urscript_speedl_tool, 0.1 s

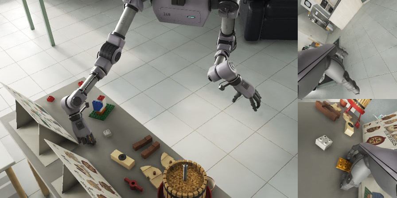R -367 1214 1107, -1 100 1, 56 1 -83, 27, tips 16 17 108, 24 75 110, 5 44 74, -11 40 66, -27 38 60. L 429 1101 1221, 13 98 15, -83 3 55, 96, tips 15 12 123, 26 -105 124, 5 -106 125, -16 -106 122, -40 -102 103. Base. Camera 1212, -3 65 76, 100 5 0

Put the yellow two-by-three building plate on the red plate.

speedl(in_tool([0.000, 0.000, 0.000, 0.00, 0.00, 0.00]), a=5) # right
rq_move(185) # right
set_thumb([0.000, 0.012, 0.001]) # right
set_index([0.000, -0.012, -0.003]) # right
set_middle([0.000, 0.000, 0.000]) # right
set_ring([0.000, 0.000, 0.000]) # right
set_little([0.000, 0.000, 0.000]) # right
speedl(in_tool([0.000, 0.000, 0.000, 0.00, 0.00, 0.00]), a=5) # left
rq_move(0) # left
set_thumb([0.000, 0.000, 0.000]) # left
set_index([0.000, 0.000, 0.000]) # left
set_middle([0.000, 0.000, 0.000]) # left
set_ring([0.000, 0.000, 0.000]) # left
set_little([0.000, 0.000, 0.000]) # left
set_base([0.000, 0.000, 0.00])
